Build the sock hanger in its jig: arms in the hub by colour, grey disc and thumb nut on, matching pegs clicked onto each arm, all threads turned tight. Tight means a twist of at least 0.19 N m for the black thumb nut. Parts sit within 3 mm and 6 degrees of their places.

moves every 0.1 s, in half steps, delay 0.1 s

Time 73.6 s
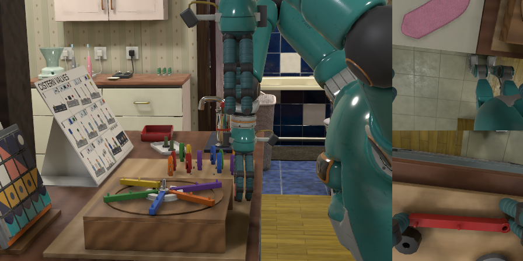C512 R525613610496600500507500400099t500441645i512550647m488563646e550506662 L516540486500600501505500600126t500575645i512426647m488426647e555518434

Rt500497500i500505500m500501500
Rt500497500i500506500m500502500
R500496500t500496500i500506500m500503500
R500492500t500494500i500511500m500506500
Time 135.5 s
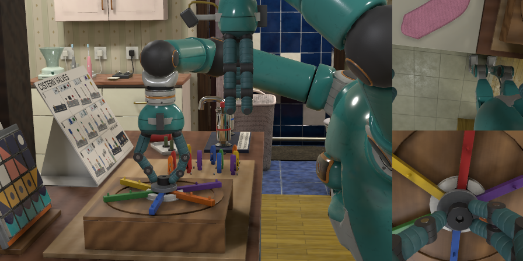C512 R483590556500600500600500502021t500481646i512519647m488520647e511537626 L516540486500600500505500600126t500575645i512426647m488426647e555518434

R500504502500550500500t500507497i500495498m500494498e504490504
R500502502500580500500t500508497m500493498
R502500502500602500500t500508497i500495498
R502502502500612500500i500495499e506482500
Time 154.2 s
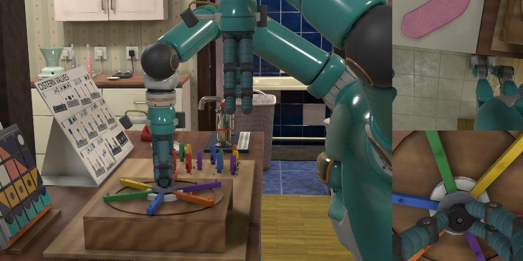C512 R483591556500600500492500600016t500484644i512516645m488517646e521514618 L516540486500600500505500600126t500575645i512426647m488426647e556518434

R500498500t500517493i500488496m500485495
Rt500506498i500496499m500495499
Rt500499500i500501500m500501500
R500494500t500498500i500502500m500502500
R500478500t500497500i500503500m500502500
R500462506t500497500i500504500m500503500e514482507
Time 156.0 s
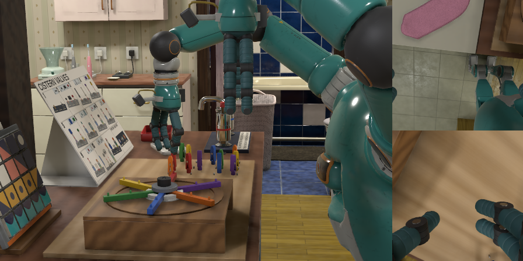C512 R482589619500600500447500585038t500472646i512527647m488527646e539520664 L516540486500600501505499600126t500575645i512426647m488426647e555518434

R499522622500474500500e542526550
R497524614500474500500e538526542
R498528588502480500500
R499526558502486500500
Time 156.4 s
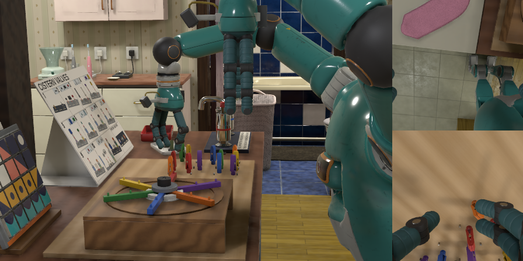C512 R482594645500600499432501573038t500472646i512527647m488527646e548526676 L516540486500600501505499600126t500575645i512426647m488426647e555518434

R499516528500492500500
R500504510
hold
hold
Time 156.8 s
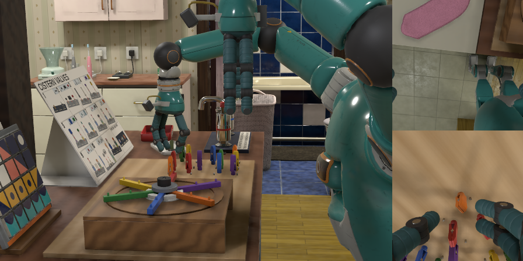C512 R482596650500600499428501570038t500472646i512527647m488527646e551529679 L516540486500600501505499600126t500575645i512426647m488426647e555518434

R500510498502502500500t500505500i500495500m500496500
R500522500502504500500i500494500m500495500
R500528502500506500500t500505500i500494500
R500530502t500505500i500494500m500495500
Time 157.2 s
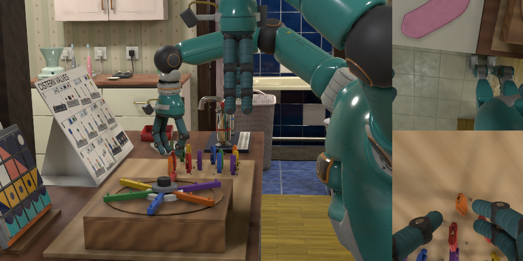C512 R482599650500600500430500571030t500476646i512522647m488523646e550529679 L516540486500600501505500600126t500575645i512426647m488426647e555518434

R500524500500504500500t500505500i500494500m500495500
R500518500t500505500i500494500m500495500
R500510500t500505500i500494500m500495500
Rt500505500i500494500m500495500
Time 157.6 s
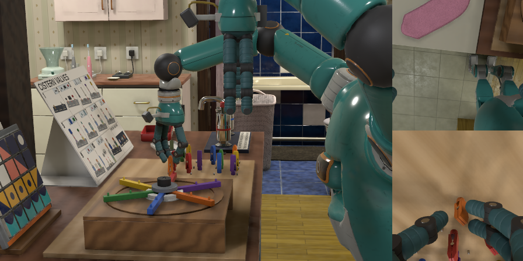C512 R482604650500600500431500573018t500482646i512516647m488518646e549531679 L516540486500600500505500600126t500575645i512426647m488426647e555518434

R500502500t500505500i500494500m500495500
Rt500505500i500494500m500495500
Rt500505500i500494500m500495500
Rt500500499i500499499m500495500
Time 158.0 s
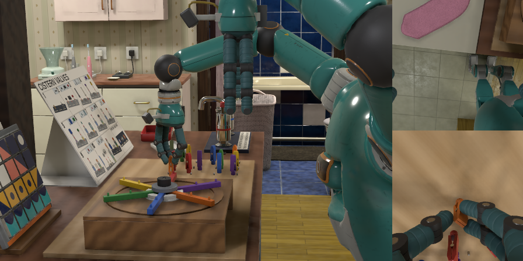C512 R482604650500600500431500573007t500487646i512510648m488512647e549531679 L516540486500600500505500600126t500575645i512426647m488426647e555518434

Rt500500499m500495500
R500498500m500495500
R500492500i500498499m500500499
R500484500t500509497i500492498m500496498
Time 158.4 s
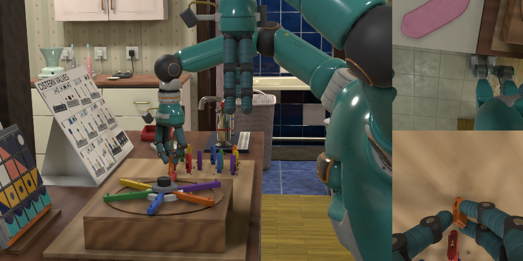C512 R482604650500600500431500573006t500486646i512510647m488508647e549531679 L516540486500600500505500600126t500575645i512426647m488426647e555518434

R500474500t500514494i500488496m500492496
R500464498t500514494m500491496
R500462500i500489495m500490496
R500466500
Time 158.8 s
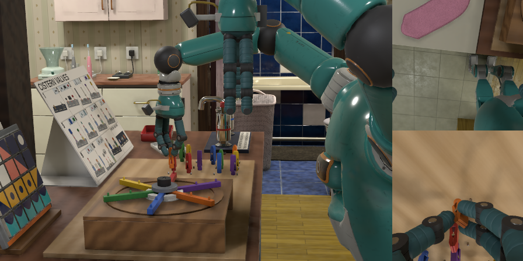C512 R482598650500600500431500573002t500489645i512508647m488508646e550530679 L516540486500600500505500600126t500575645i512426647m488426647e555518434

R500480500
Rt500513494i500489495
hold
hold
R503482474500504500500t500514493i500488494m500489495e498484490
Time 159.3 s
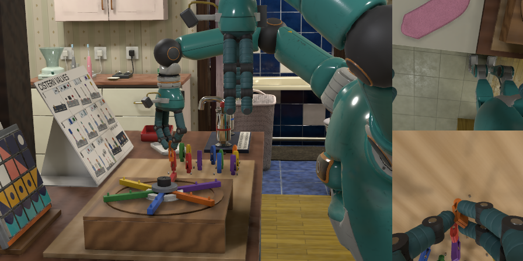C512 R482594650500600500431500573002t500489645i512508647m488508646e551529679 L516540486500600500505500600126t500575645i512426647m488426647e555518434

R508466444502510500500
R512460409502518502500t500515493i500487494
R515466387502522502500
R515472377502524500500m500488494e462460448
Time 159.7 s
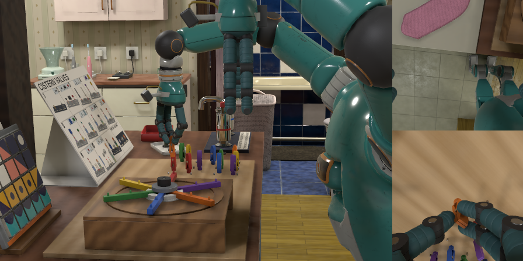C512 R484588636499600501439499579002t500489645i512508646m488508646e549525676 L516540486500600500505500600126t500575645i512426647m488426647e555518434

R517474373502524500500t500516492e459456438
R517476373502524500500i500486494e459458430
R517480375502524500500
R517482373502524500500t500517492m500487494
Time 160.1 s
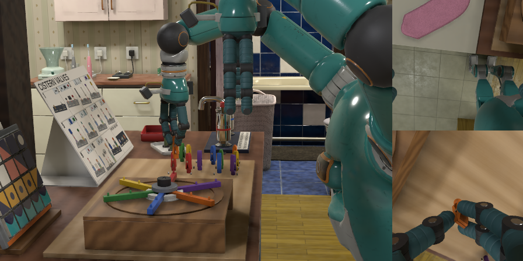C512 R487583609500600503453497588002t500489645i512508647m488507646e540516663 L516540486500600500505500600126t500575645i512426647m488426647e555518434

R517482373502524500500i500485493
R517484373502524500500
R517486373502524500500e462488404
R517490373502524500500e465492395
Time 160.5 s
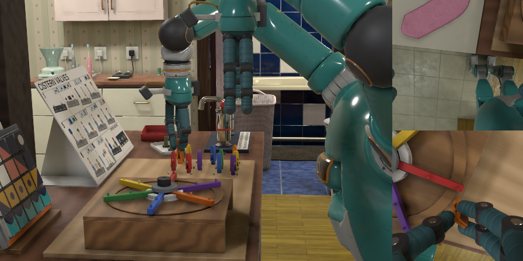C512 R491579582501600505470495595001t500489645i512508647m488507646e531510644 L516540486500600500505500600126t500575645i512426647m488426647e555518434

R517494373502524500500e477490391
R517496375500524500500e485492389
R517502381500522500500e489500392
R512514411500518500500
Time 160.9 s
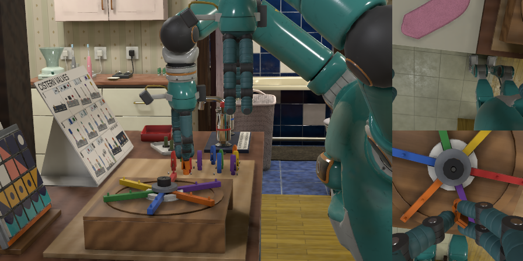C512 R495578554503600507487494599001t500489645i512508647m488507646e526508621 L516539486500600500505500600126t500575645i512426647m488426647e555518434

R508524446500512500500
R501518476
hold
hold
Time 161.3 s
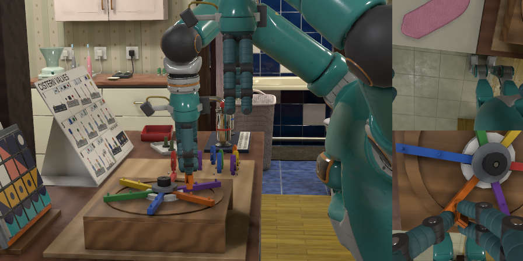C512 R496582544503600507494493600001t500489645i512508647m488507646e524510608 L516540486500600500505500600126t500575645i512426647m488426647e555518434

hold
R504502502500494502500
R506502502500492504500
R504500502500494502500
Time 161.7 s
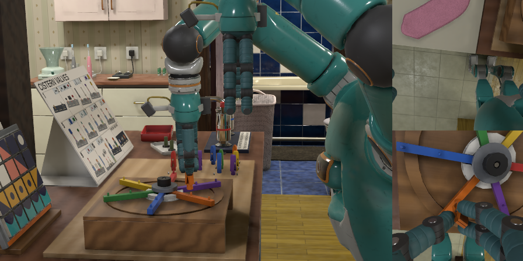C512 R497582544502600507492493599001t500489645i512508647m488507646e524510608 L516540486500600500505500600126t500575645i512426647m488426647e555518434

R500502502
R500506500
R500508500
R500510500
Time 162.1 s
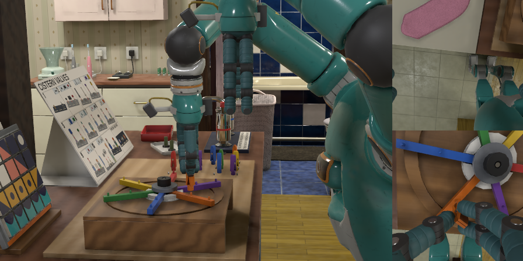C512 R497583544502600507490493599001t500489645i512508647m488507646e524510608 L516540486500600500505500600126t500575645i512426647m488426647e555518434

R500510500
R500512500
R500514502502500500500
R500518504
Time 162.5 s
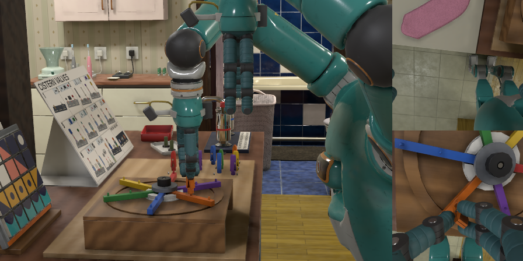C512 R497584544501600507490493599001t500489645i512508647m488507646e524510608 L516539486500600501505500600126t500575645i512426647m488426647e555518434

R500522504
R498522504
hold
R498510502
R498506502
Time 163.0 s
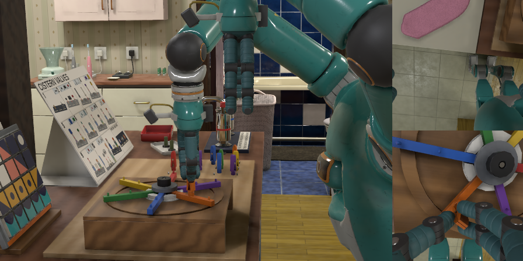C512 R497585544501600507490493599001t500489645i512507646m488507646e523511608 L516540486500600500505500600126t500575645i512426647m488426647e556518434

R498502500
R498500500
R498500500
hold
hold
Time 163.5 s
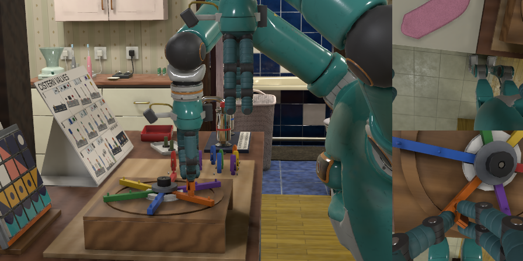C512 R497585544502600508490493599001t500489645i512508646m488507646e523511608 L516540486500600501505500600126t500575645i512426647m488426647e555518434

R500506500t500509496i500492497m500493497
R500510500t500500499i500499500m500499500
Rt500498500i500501500m500501500
R498510502t500497500i500503500m500503500
Rt500497500i500504500m500504500
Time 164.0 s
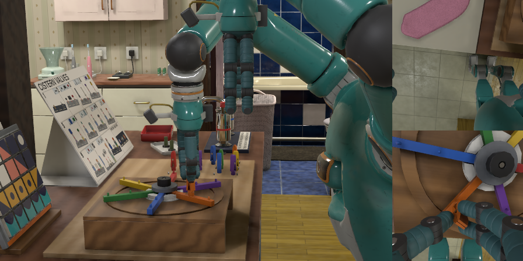C512 R497586544501600507490493599004t500487645i512509647m488508646e523511608 L516539486500600500505500600126t500575645i512426647m488426647e555518434

R500496500t500493500i500511500m500510500
R500466500t500484500i500517500m500518500e512484499
R500442502500496500500t500488501i500514500m500515501e518476505
R501448520498482500500e513480523
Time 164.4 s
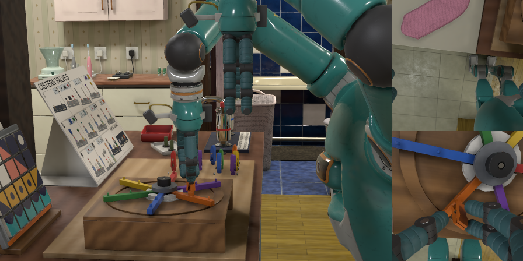C512 R497584544502600508490493599022t500479645i512518647m488518646e524510608 L516540486500600500505500600126t500575645i512426647m488426647e555518434

R500468542498464500500m500503500
R497486572498442500500
R496498596498424498500
R497506608498414498500
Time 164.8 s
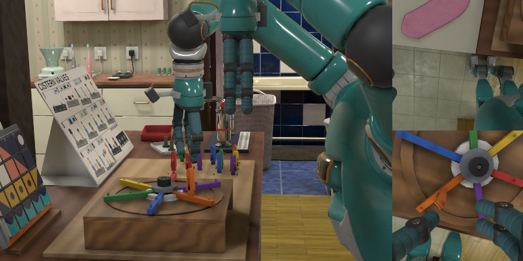C512 R497576553499600507465494593038t500472646i512527647m488527647e526508618 L516540486500600501505499600126t500575645i512426647m488426647e555518434

R497512610500412498500e513524612
R497514608500412498500e521528607
R497514606500410498500e525534605
R495516608498410498500e530540601
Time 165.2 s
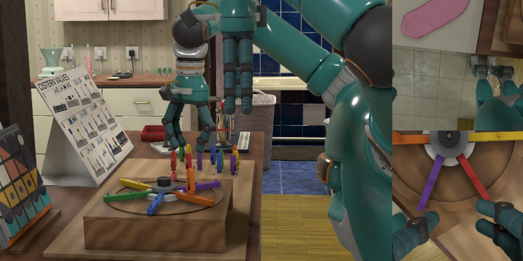C512 R496578576496600504416495554038t500472646i512527647m488527646e528513643 L516540486500600501505499600126t500575645i512426647m488426647e555518434

R495518608500410496500e536542595
R497520608500412496500e542542586
R497518606500412498500
R497520606500412498500
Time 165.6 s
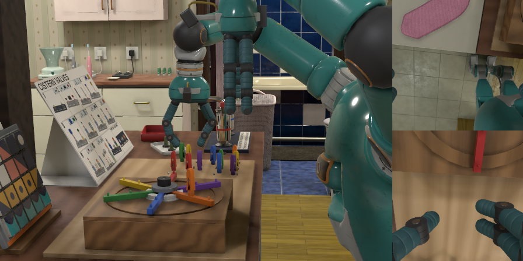C512 R495581600496600500400496491038t500472646i512527647m488527646e536522664 L516540486500600501505499600126t500575645i512426647m488426647e555518434

R497522606502410496500
R495522606502410498500
R495522606500410498500e552526546
R497522606502412498500e550520538
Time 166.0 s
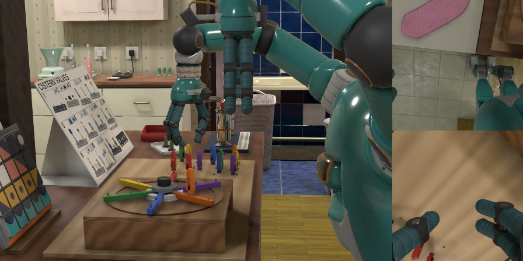C512 R494586623498600499427497432038t500472646i512527647m488527646e547531678 L516540486500600501505499600126t500575645i512426647m488426647e555518434

R497524606502410498500e545520532
R495530604502410498500
R496532598502414500500
R497530580502430500500
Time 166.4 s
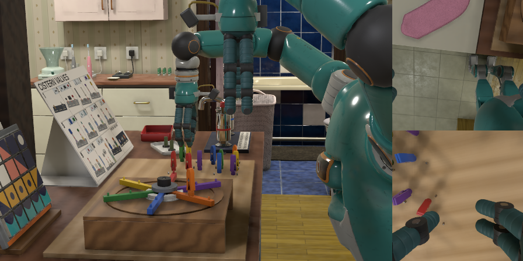C512 R493591646500600499483499401038t500472646i512527647m488527646e557535685 L516540486500600501505499600126t500575645i512426647m488426647e556518434

R499526558502448500500
R497516530502470500500
hold
hold
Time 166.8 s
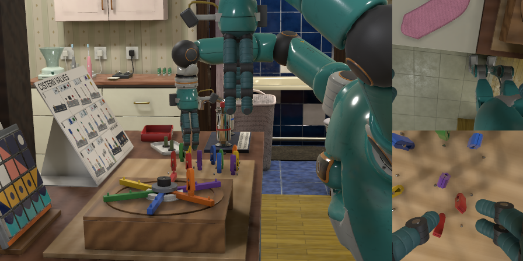C512 R492596659500600500522500403038t500472646i512527647m488527646e562538688 L516540486500600501505499600126t500575645i512426647m488426647e556518434

hold
hold
hold
R500510498500498500500t500506500i500495500m500495500
R500522498500494500500
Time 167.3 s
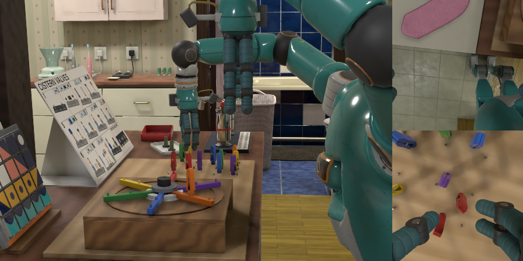C512 R492596659500600500523500403038t500472646i512527647m488527646e562538688 L516540486500600500505500600126t500575645i512426647m488426647e556518434

R498528498500492500500t500506500i500495500
R498530498500494500500t500506500i500495500m500495500
R500526500t500506500i500495500
R500518500t500506500i500495500m500496500
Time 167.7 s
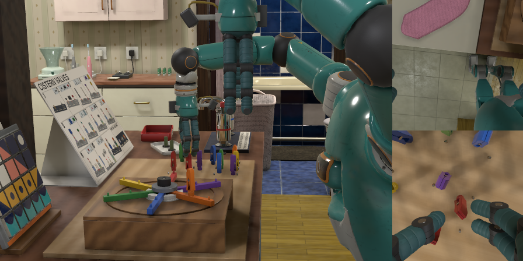C512 R492602658500600500527500404025t500479646i512521647m488521646e561539688 L516540486500600500505500600126t500575645i512426647m488426647e555518434

R500510500t500506500i500495500m500495500
Rt500506500i500495500
Rt500506500i500494500m500495500
R500500500t500506500i500494500m500495500
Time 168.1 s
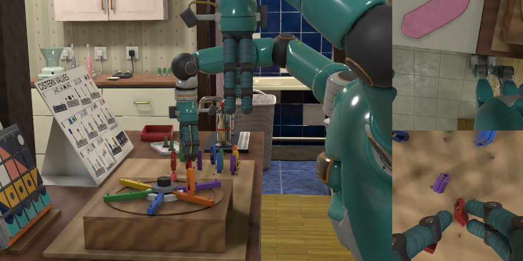C512 R492604658500600500528500404012t500486646i512515647m488516646e561540688 L516540486500600500505500600126t500575645i512426647m488426647e555518434

Rt500506500i500494500m500495500
Rt500500499i500499499m500495500
Rm500495500
Rm500495500
